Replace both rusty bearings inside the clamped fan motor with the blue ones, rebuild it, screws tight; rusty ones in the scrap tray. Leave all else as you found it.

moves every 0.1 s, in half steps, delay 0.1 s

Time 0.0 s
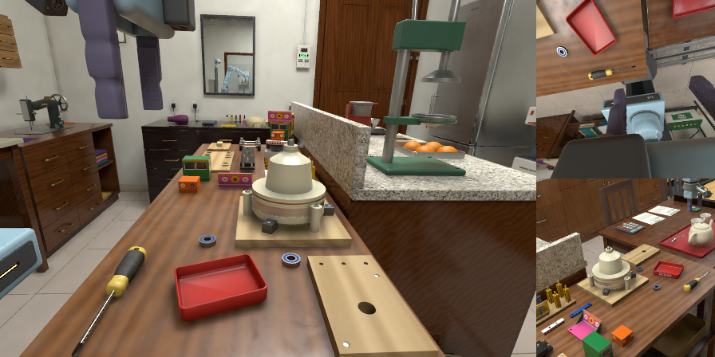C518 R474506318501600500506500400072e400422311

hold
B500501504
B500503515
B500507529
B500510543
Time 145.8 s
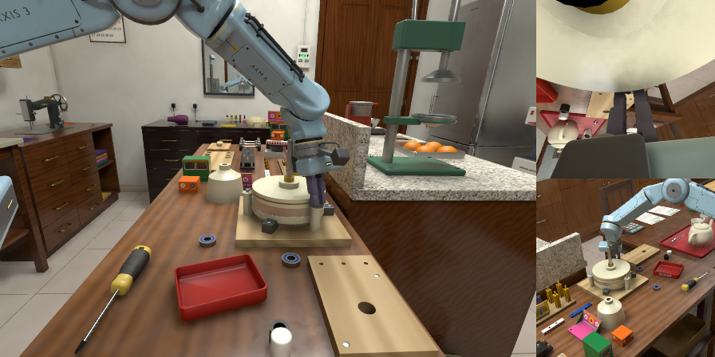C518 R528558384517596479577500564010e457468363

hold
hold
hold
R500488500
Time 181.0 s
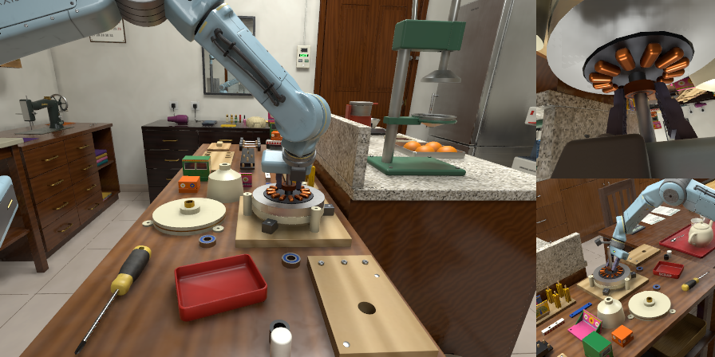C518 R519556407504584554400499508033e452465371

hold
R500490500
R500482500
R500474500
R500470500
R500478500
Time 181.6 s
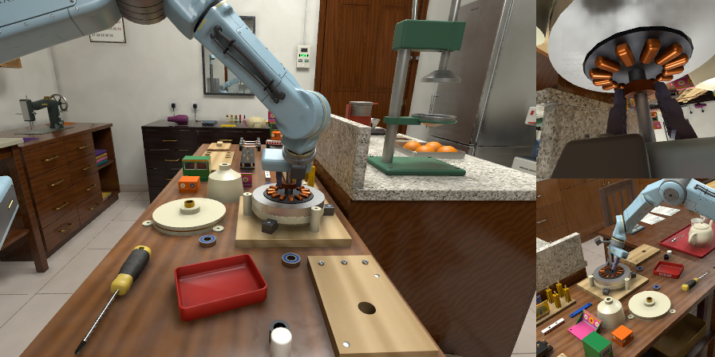C518 R519555407504584554400500508033e451463372

R500480497
hold
hold
R499492498
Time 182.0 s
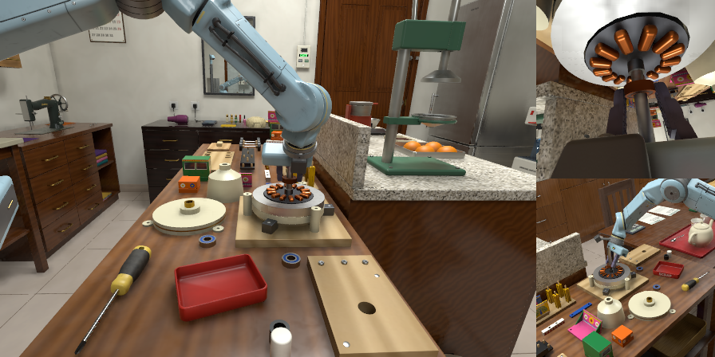C518 R519552407504584554400500508033e451462371

R499488498
R499472498
R499454498
R499442498
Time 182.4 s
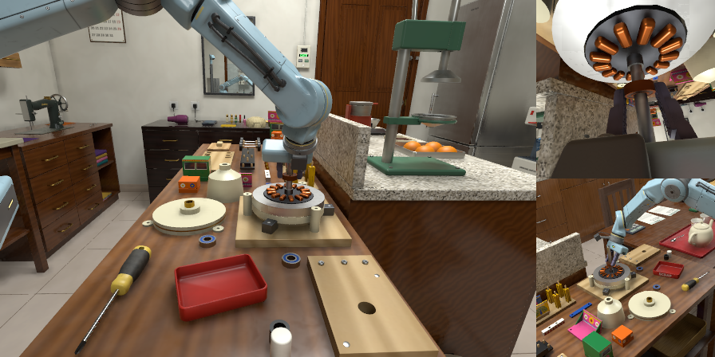C518 R519548407504584554400500508033e449459371

R499436498
R500434497
R499436496
R499434498
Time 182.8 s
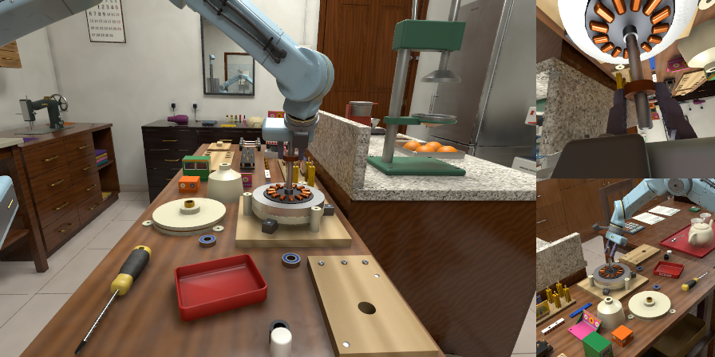C518 R519536407504584554400500508033e446453370

R497436500
R499442498
R495450497
R476468489501502502500
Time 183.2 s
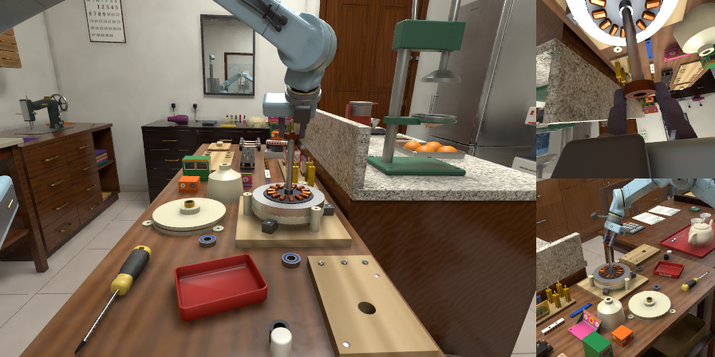C518 R519524407504584554400500508033e444449370

R455500480
R437518461500504500500
R430530439500506500500
R438542421498506501500
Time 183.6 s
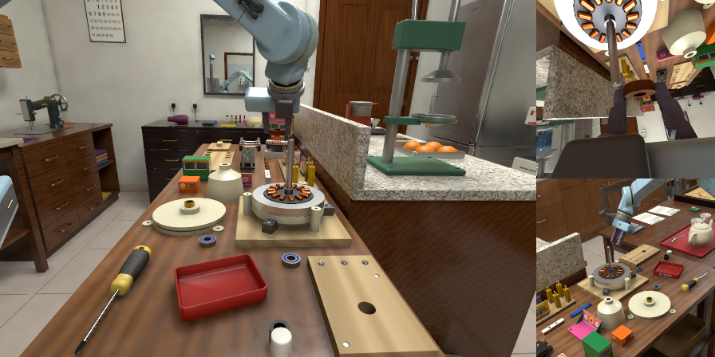C518 R509525401506584555401500510033e438440367

R455554413498506501500
R471564410498508501500
R480566408500508500500
R487570408500508500500
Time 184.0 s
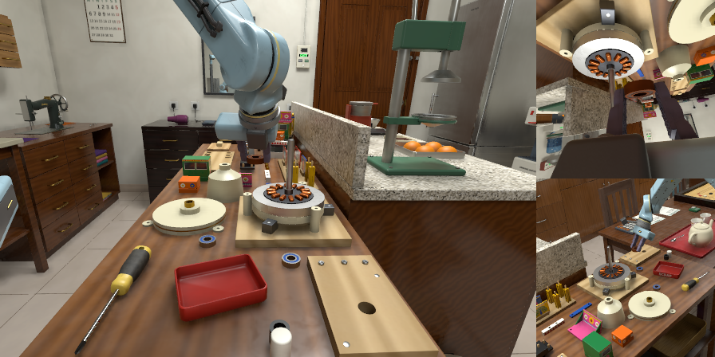C518 R499538379509584554401500516033e438437357

R491572407500508500500
R494570407500508500500e540534457
R492568408500508500500
R490564415498506501500
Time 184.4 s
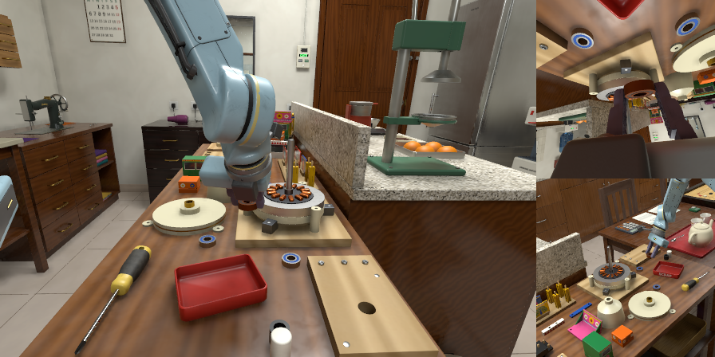C518 R498554359512584553402500522033e447444346

R487558423498506501500
R486544439
R487528459500502500500
R491516479
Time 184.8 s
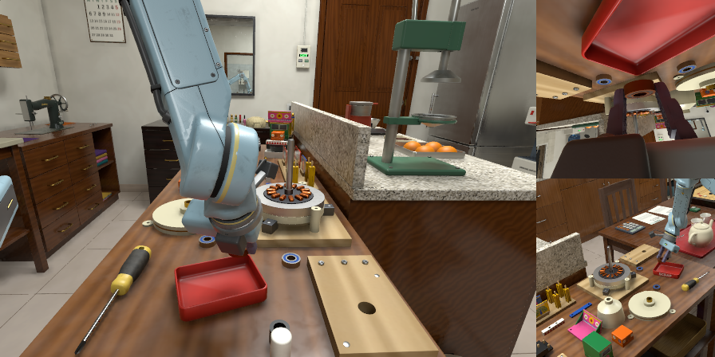C518 R495563346513584553403500525033e452449339

R498506494
hold
hold
R500516500
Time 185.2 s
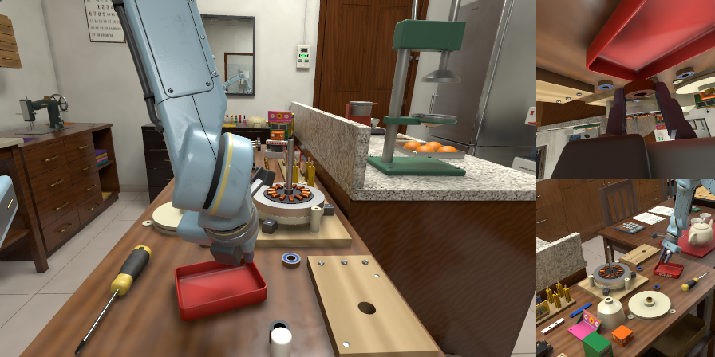C518 R494565345513584552403500525033e453450337

R498536501
R498550501
R498552501
R499538498
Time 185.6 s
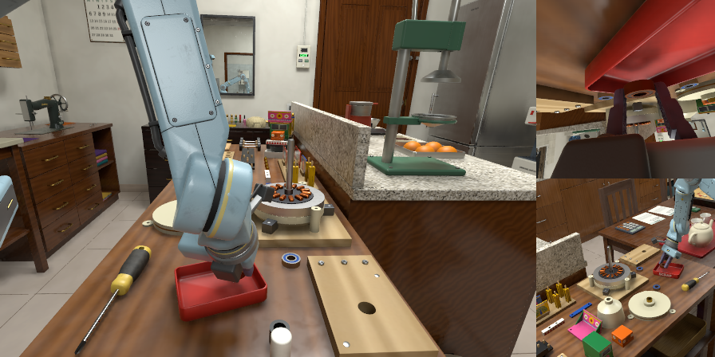C518 R494573345513584553403500525033e456455336

R500520500
hold
hold
hold
R500500500500500500510
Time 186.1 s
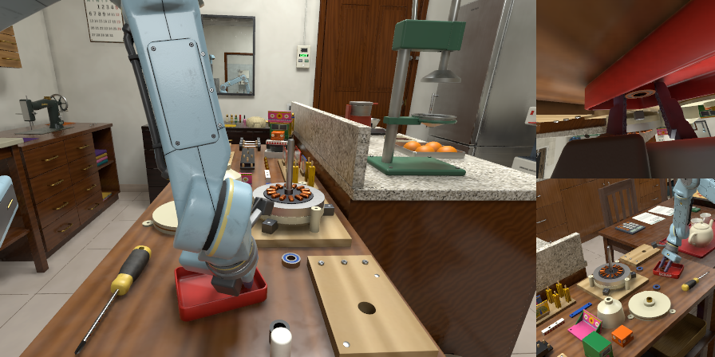C518 R494577345514584553403500525033e458460336

R500500500500500500508
hold
hold
hold
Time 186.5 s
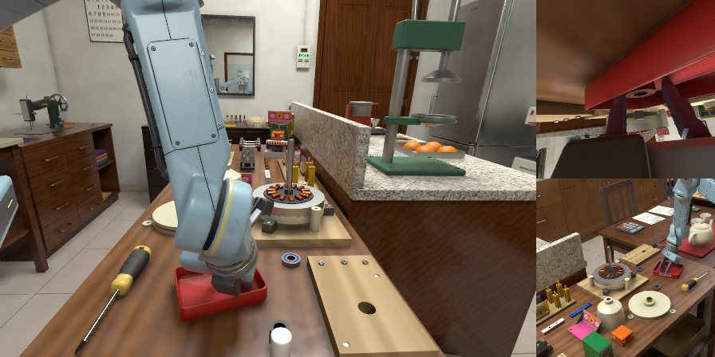C518 R494577345514584553403500525042e458460336

hold
hold
hold
R500502500
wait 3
R502498499
R503496495
R502488490
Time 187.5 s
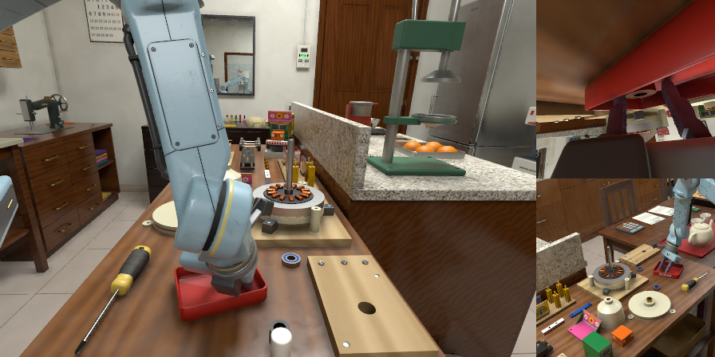C518 R494577345513584553403500525042e458460336

R500480487
R496474485
R497472487
R501466504497492500500
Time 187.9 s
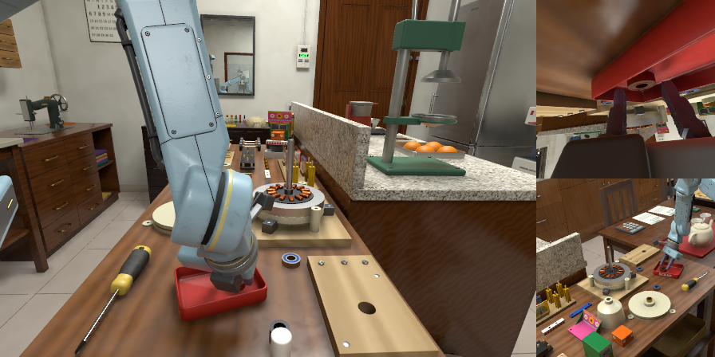C518 R494573343514584553403500525042e457457335

R506456526494482502496
R513442551490466503500
R517432566486452501493
R519428574482442500500
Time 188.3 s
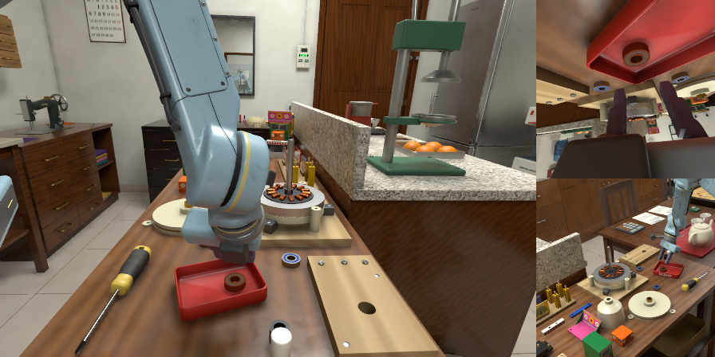C518 R496563347506586550401500512037e453451340

R518430576479436496500
R521434576479432494500
R522438575478430492495
R524442574478428489500
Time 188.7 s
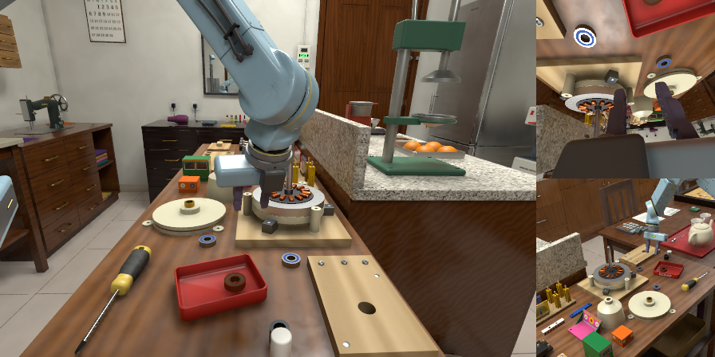C518 R500546366486594532409501459033e445445359

R523444576481428487500
R526444579485428484500
R530446581488430482500
R531448586489432480500
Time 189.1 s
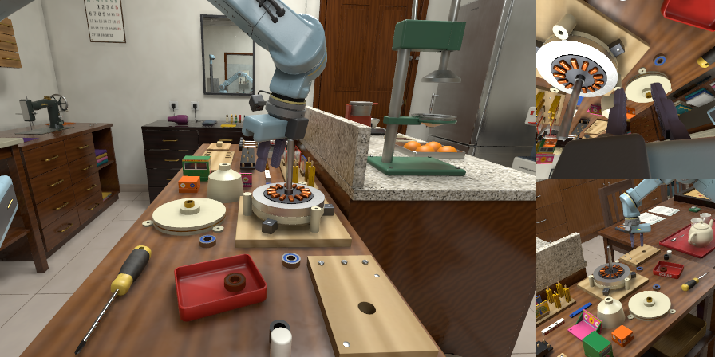C518 R505535380484598513438500421030e442445367

R532450590492436481500
R528460585495448484500
R528468578497458487500
R521480560500472490500
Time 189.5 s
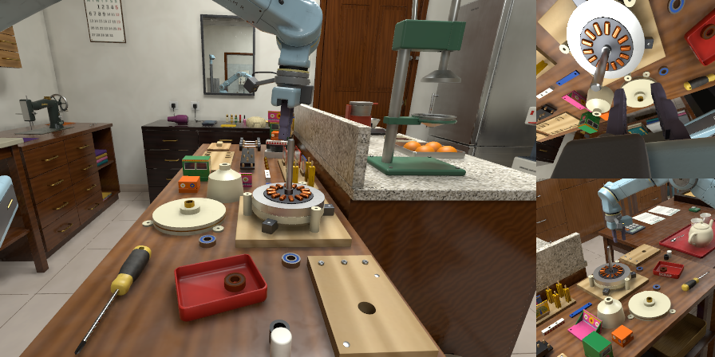C518 R513523401496600500484500401030e441450377

R515492544499484493500
R508510522500492497500
R502524509
R502518499
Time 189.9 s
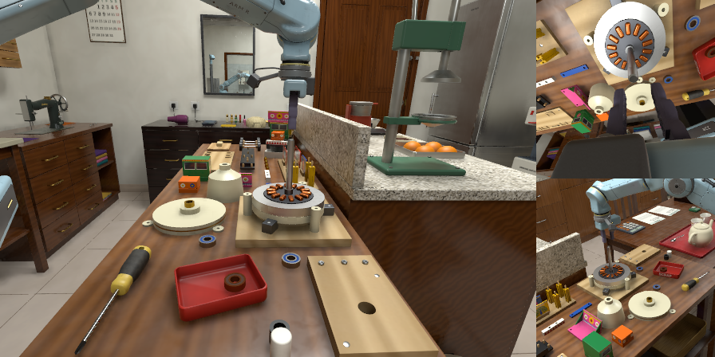C518 R515522409500600499495499400030e442454379

R500506500
hold
hold
R500510497
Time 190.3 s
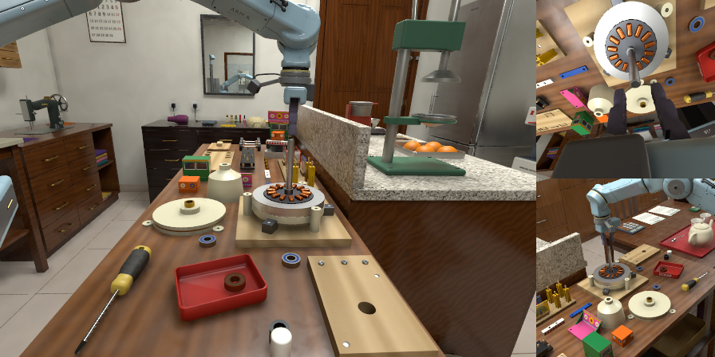C518 R515525409500600500495500400030e442454379

R499522496
R500540497
R500552497
R500558497
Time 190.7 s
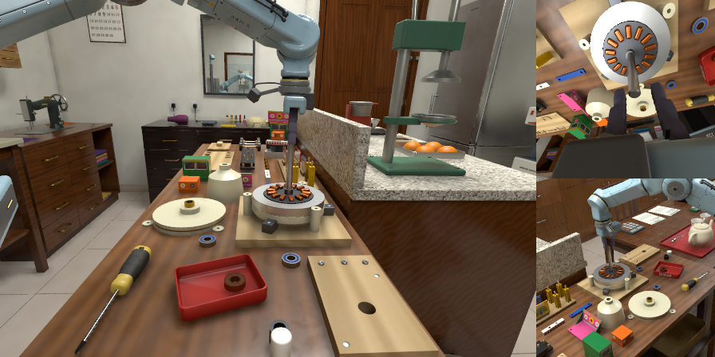C518 R515531409500600500495500400030e443456380

R500552497500500500490
R500530497
R499510496
R499498496
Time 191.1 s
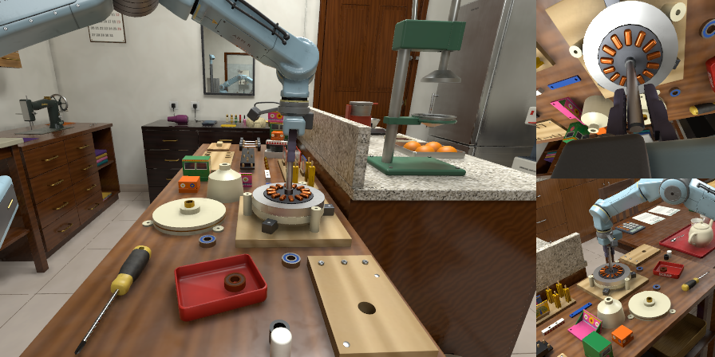C518 R515540408499600500495500400019e445459380

hold
R502500499500500500481
hold
hold
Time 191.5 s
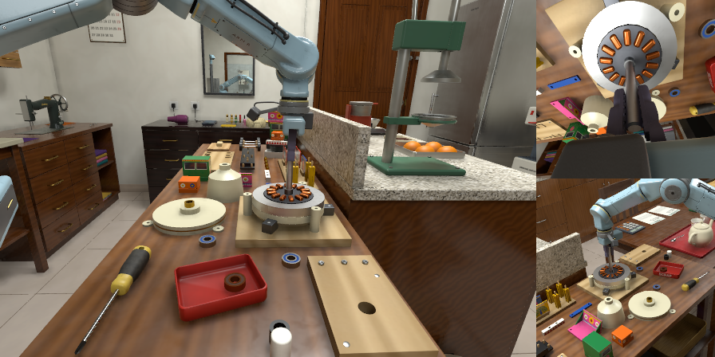C518 R515540408500600500495500400015e445459380

hold
hold
hold
R500476500
R500454500
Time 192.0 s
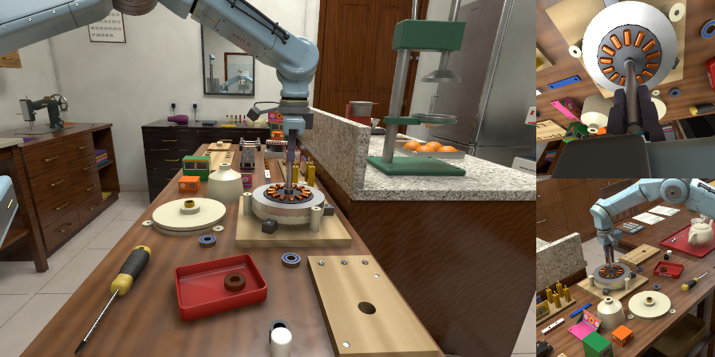C518 R515540408499600500495500400015e445459380

R500430500
R500416497500500497500
R504426489500496497500
R509440472500492497500
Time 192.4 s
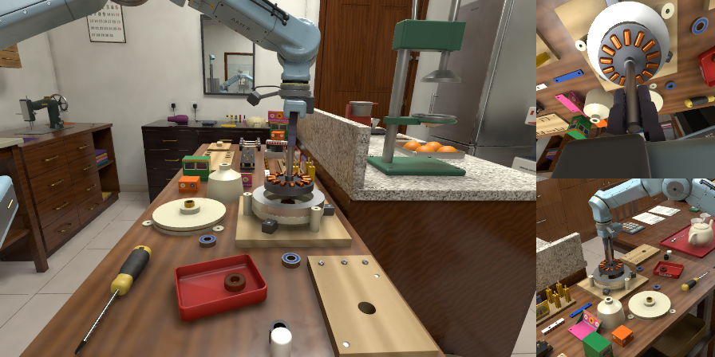C518 R515529408499600500495500400015e443455379

R515460449500488500500
R522472428500484500500
R526492412500478500500
R527508403499474498500
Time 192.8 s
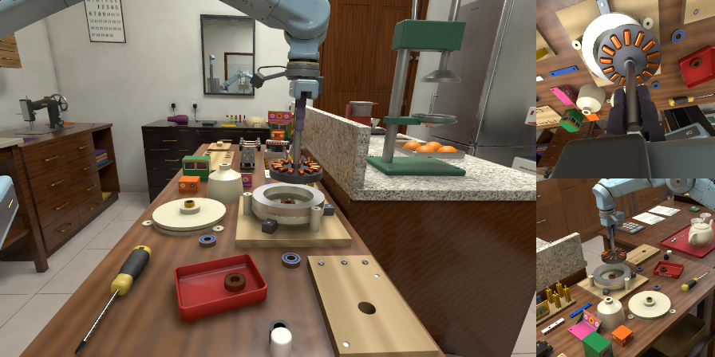C518 R519521397499600500504500400015e444451372

R526526402499470498500
R527532403499470498500
R525536407498470501500
R525538410498472501500
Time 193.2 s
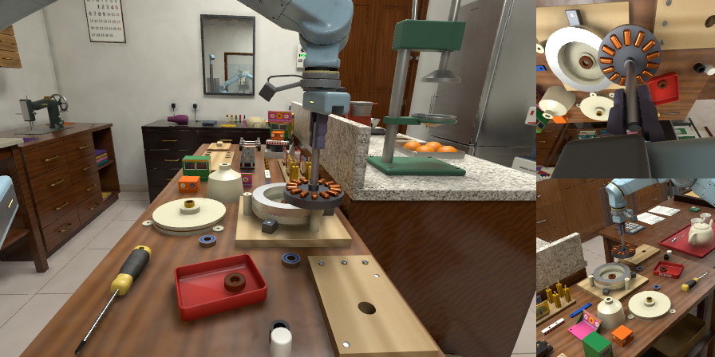C518 R525528377501600500526500403015e448451361

R523532417500478500500
R519524428500484500500
R516516443500488500500
R510510458500492500500
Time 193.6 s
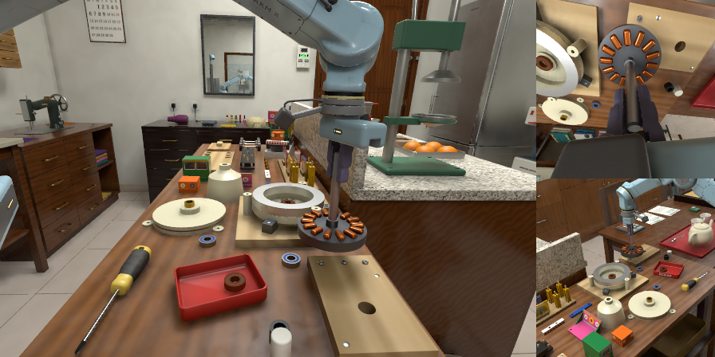C518 R530537359500600500542500409015e454456350

R505498478
hold
hold
hold
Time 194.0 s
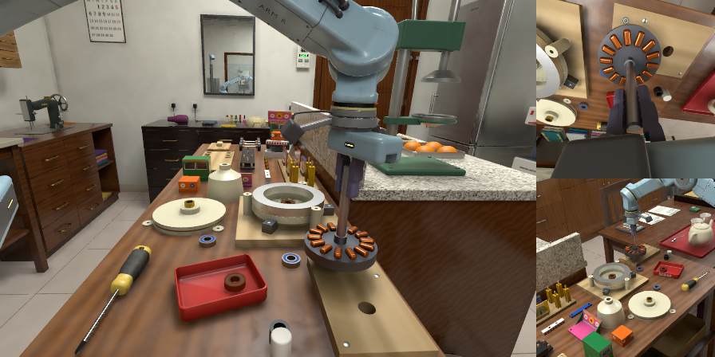C518 R532539353500600500546500411015e456458347

hold
hold
R497488500
hold
hold
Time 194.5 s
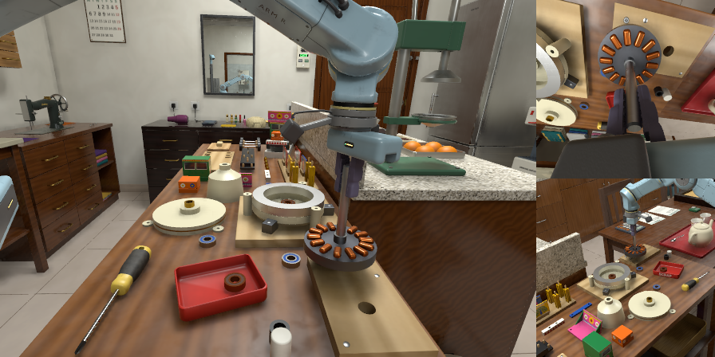C518 R532539353500600500546500411015e456458347

hold
R504494479
R510498458
R516500441
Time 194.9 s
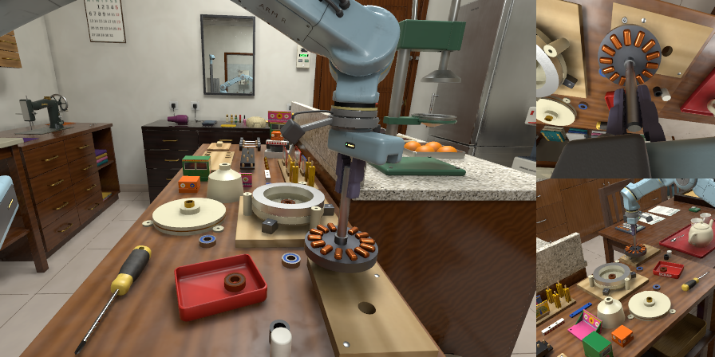C518 R533540349500600501546501411015e457459344

R515500442
R514498442499500498500
R515500442
R514498450
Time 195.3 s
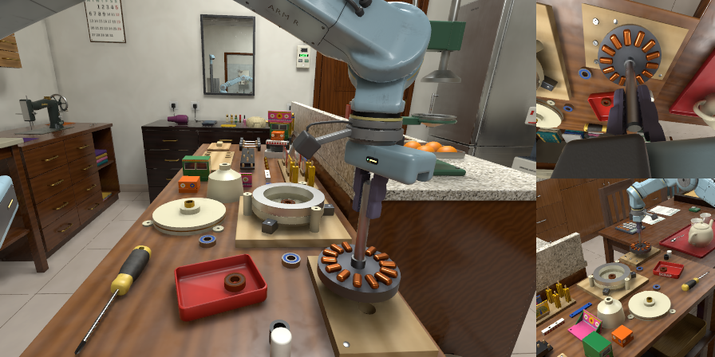C518 R536542336500600500546500411015e459462338

R509500464
R505512481
R499528493
R497528500
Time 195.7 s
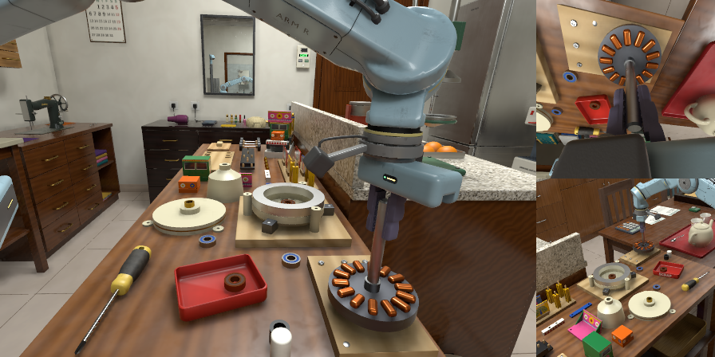C518 R538545331500600500546500411015e461465335

R497518500
R497514500
hold
hold
R499504498
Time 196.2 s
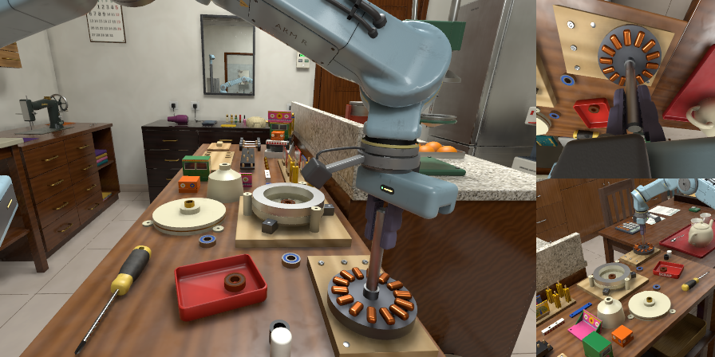C518 R538547331501600500546499411015e461467335

R499494498
R497492500
R497500500498500501510
hold
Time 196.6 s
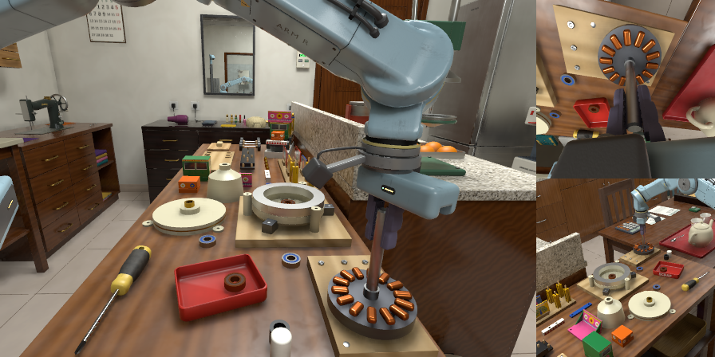C518 R538547331501600500546500411015e461466334

hold
R500502500501500502500
hold
hold
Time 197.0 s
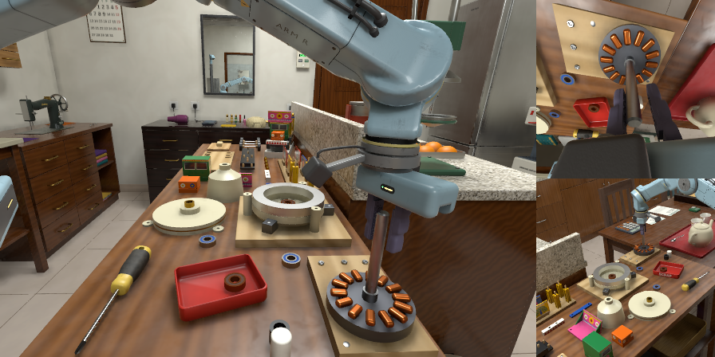C518 R538547331500600500546500411025e461467335

R498500501
R497494503
R498472504
R500452503
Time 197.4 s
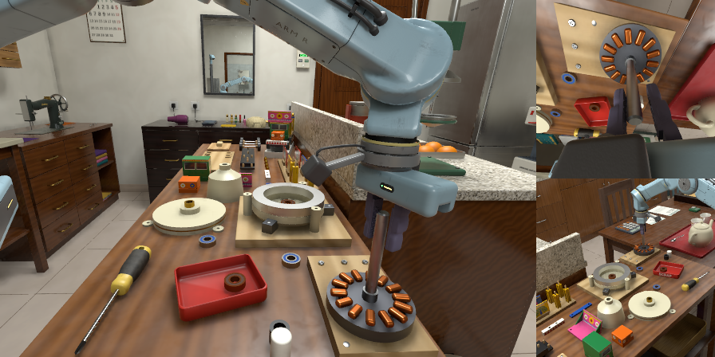C518 R537545332500600500546500411025e461465335

R498442501
R499448506500500500503
R503464523
R508482545500500500507
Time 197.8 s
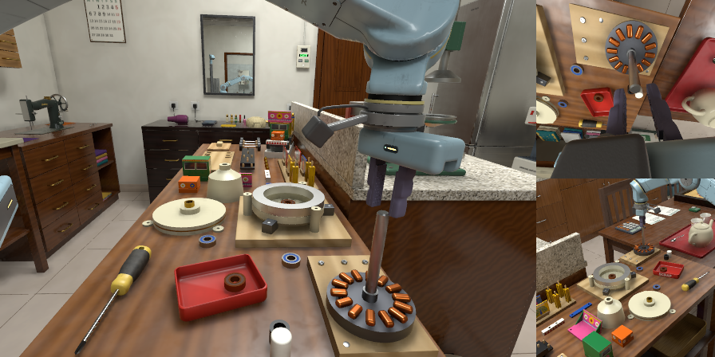C518 R537535333500600500546500411027e459461335

R508496573
R505502594500500500504
R499508607
R493514606500500500505
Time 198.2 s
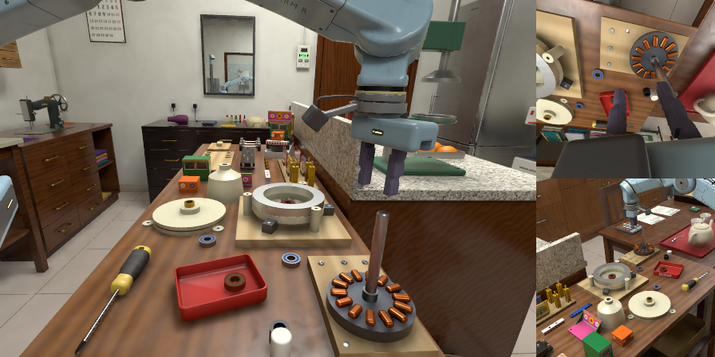C518 R538534352500600500546500411036e459464346

R485520605
R479522604500500500505
R473524600
R467528599
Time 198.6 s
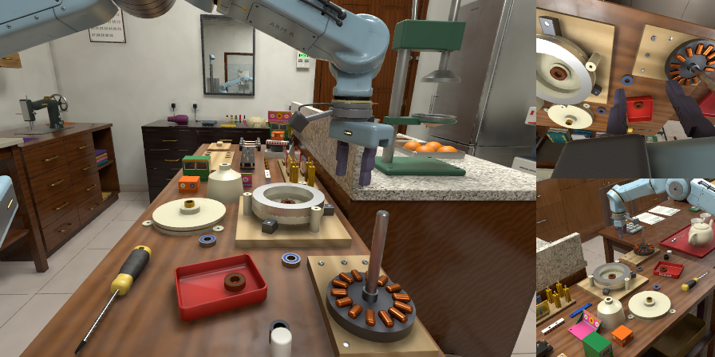C518 R535538372500600500546500411046e458465355

R462532593
R457536589
R454538586
R449540583
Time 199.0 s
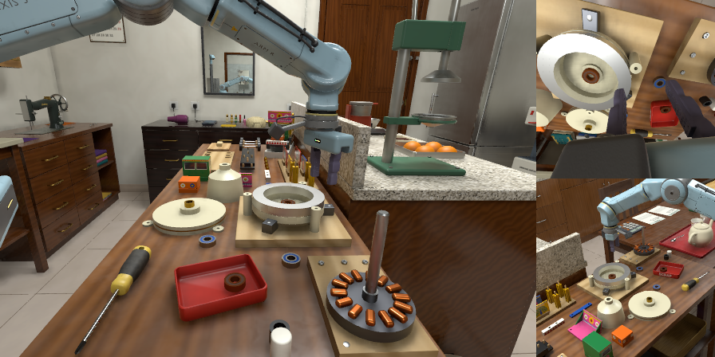C518 R526546393500600500546500411046e454466367

R447542574
R451540563
R461534547
R468530534
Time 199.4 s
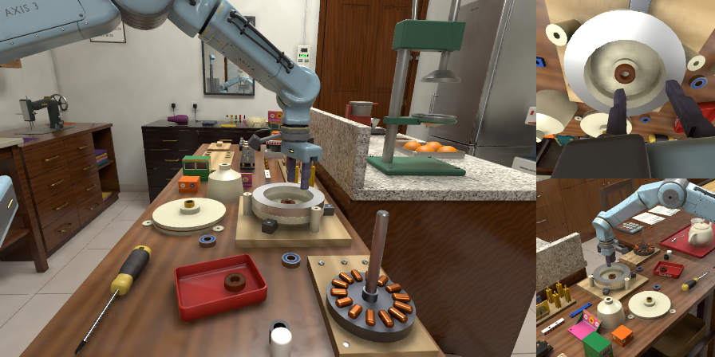C518 R515555409500600500546500411046e449466379

R483530517
R494530505
R502518499
hold
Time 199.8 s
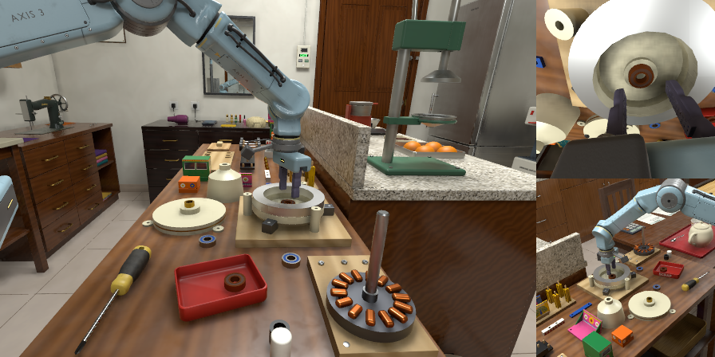C518 R513561411500600500546500411046e449468381

hold
R500500500
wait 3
R501500502
hold
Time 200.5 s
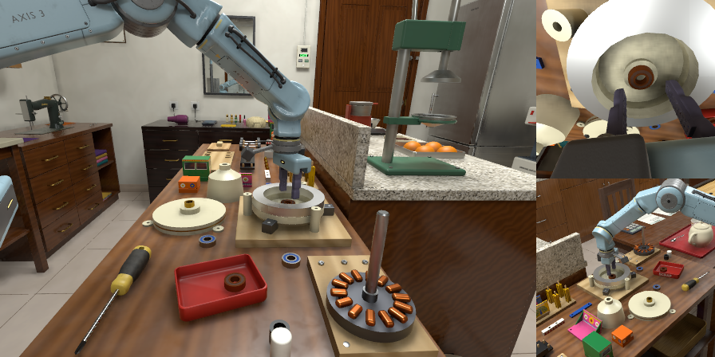C518 R513561411500600500546500411046e449468381

hold
hold
R500518497
R500534497
R500536497
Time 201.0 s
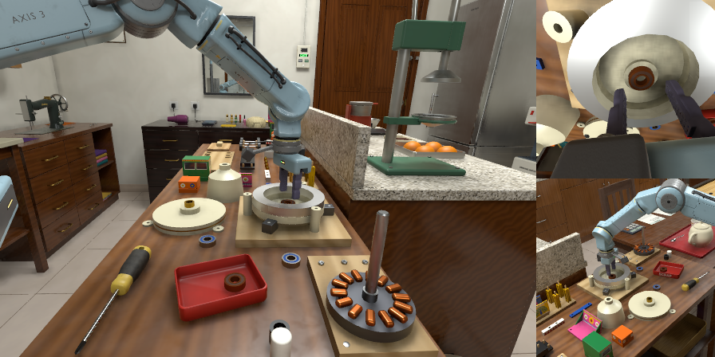C518 R513563411500600500546500411046e450470381

R502524499500500500492
R502512496
R503506495
hold
